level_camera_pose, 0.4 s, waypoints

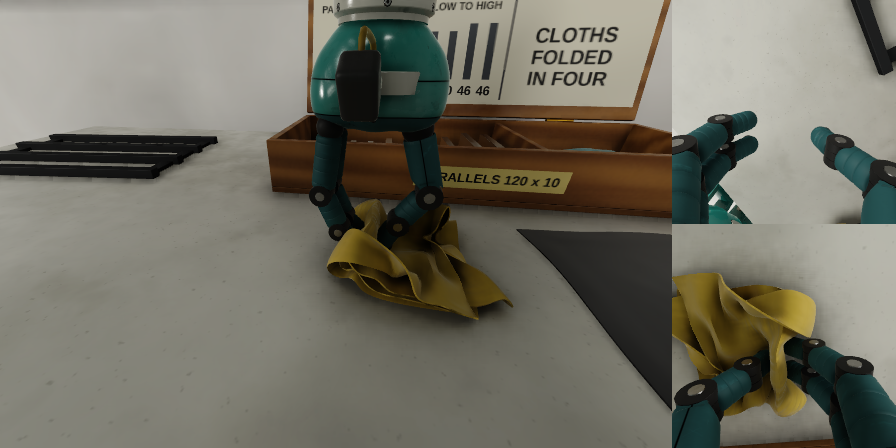R 27 126 207, -1 100 -1, -98 -1 19, 3, tips 0 -15 146, 12 5 147, -12 5 148. L -340 -3 256, -1 100 -1, 62 2 79, 44, tips 0 31 146, 12 -30 147, -12 -29 147. Base. Head 8 30. Camera 153, 0 50 87, 100 0 0
R507532302499600499402499519003t500500500i500500500m500500500 L415499314499600499562502579044t500500500i500500500m500500500 B500500500 E500500

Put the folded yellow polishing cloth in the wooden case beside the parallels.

R519500302500600500401500515000t500510496i500491496m500491495 L415499314499600499562502579043t500501500
